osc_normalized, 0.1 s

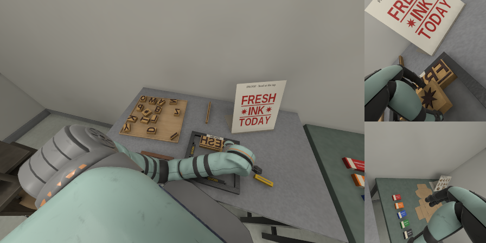R 398 -306 1459, 0 0 -100, 77 -64 0, 81, tips 13 -10 103, 18 89 104, 3 90 105. L 365 23 942, 0 1 -100, -91 -42 0, 30, tips 12 -10 105, 13 -67 105, 6 -38 53. Base. Head 35 50. Camera 72 43 1473, 50 37 -78, 58 -81 -2

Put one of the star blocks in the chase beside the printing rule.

[0.001, -0.002, -0.001, 0.000, 0.000, 0.000, -1.00, 0.000, 0.000, 0.000, 0.000, 0.000, 0.000, 0.000, 0.000, 0.000, -0.003, -0.049, -0.005, 0.000, 0.000, -0.036, 0.64, 0.000, 0.000, 0.000, 0.000, 0.000, 0.000, 0.000, 0.000, 0.000, 0.000, 0.000, 0.000, 0.000, 0.000]
